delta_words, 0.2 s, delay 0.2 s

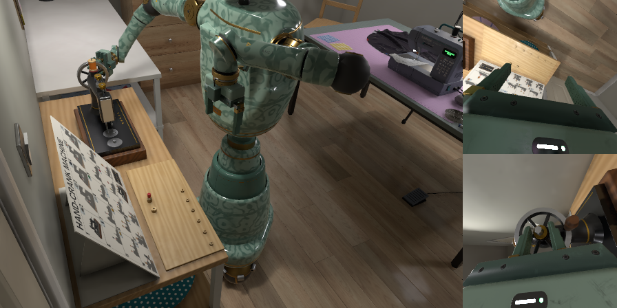R -540 736 1394, -30 -1 -95, -2 100 -1, 33. L 14 558 832, 0 100 0, 64 0 -77, 110. Base. Camera 940, 4 63 77, 100 -7 0

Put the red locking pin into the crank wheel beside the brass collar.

R right 6 up 1 away 14 tipaway 0 L right 0 B500500500
